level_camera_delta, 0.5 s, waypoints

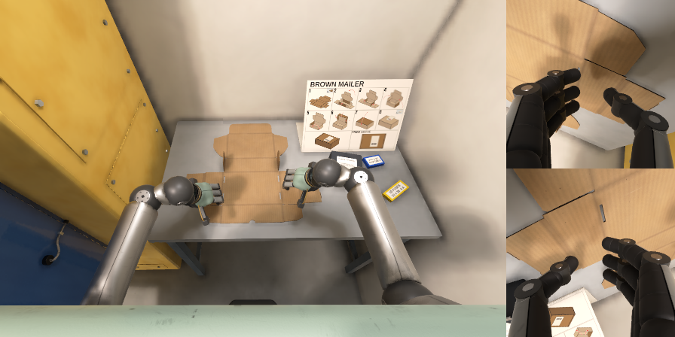R 155 716 439, -19 90 40, -94 -28 20, 30, tips 0 -25 145, 23 22 146, 0 22 146, -23 22 146. L -152 725 385, 17 91 38, -94 27 -22, 29, tips 0 25 145, 23 -21 147, 0 -21 146, -23 -21 147. Base. Head 0 54. Camera 1643, 0 81 58, 100 0 0

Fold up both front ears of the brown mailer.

R510519452500500500501t500500500i500500500m500500500r500500500 L474521480504498498499t500499500i500499500m500499500r500499500 B500500500 E499500
